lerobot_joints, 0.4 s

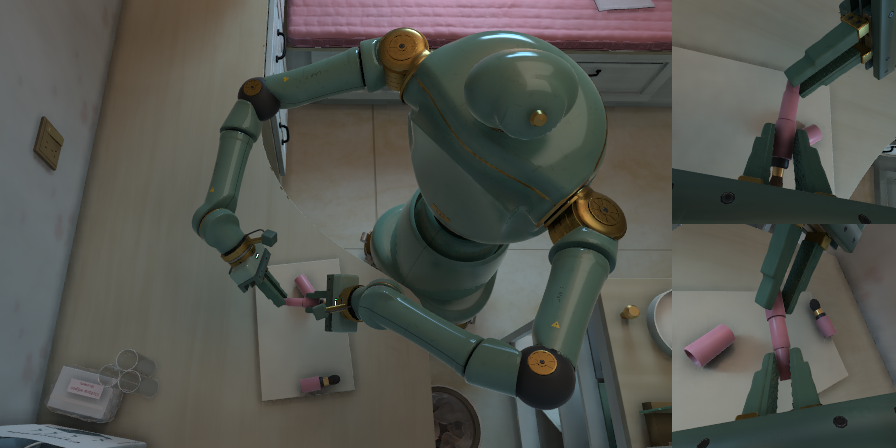R joints 90 35 -83 76 -71 71 -144, 595 -66 854, -9 80 -60, 55 54 64, 13. L joints 120 26 -120 110 -122 33 55, 549 -12 857, 35 -55 -76, -66 -72 22, 19. Torso joints 198. Base. Camera 704 218 1938, -26 -29 -92, -76 64 2
{"right_j1.pos": 90.1, "right_j2.pos": 34.9, "right_j3.pos": -83.1, "right_j4.pos": 75.8, "right_j5.pos": -71.1, "right_j6.pos": 70.7, "right_j7.pos": -143.9, "right_grip.pos": 12, "left_j1.pos": 120.3, "left_j2.pos": 25.6, "left_j3.pos": -119.7, "left_j4.pos": 109.8, "left_j5.pos": -122.4, "left_j6.pos": 33.2, "left_j7.pos": 54.9, "left_grip.pos": 18, "t1.pos": 198.3, "forward.pos": 0.0, "left.pos": 0.0, "turn_left.pos": 0.0}

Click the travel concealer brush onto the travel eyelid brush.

{"right_j1.pos": 89.8, "right_j2.pos": 34.6, "right_j3.pos": -82.9, "right_j4.pos": 75.9, "right_j5.pos": -70.6, "right_j6.pos": 71.0, "right_j7.pos": -144.1, "right_grip.pos": 0, "left_j1.pos": 119.8, "left_j2.pos": 23.7, "left_j3.pos": -119.3, "left_j4.pos": 106.9, "left_j5.pos": -120.8, "left_j6.pos": 32.5, "left_j7.pos": 53.8, "left_grip.pos": 0, "t1.pos": 198.3, "forward.pos": 0.0, "left.pos": -0.1, "turn_left.pos": 0.0}
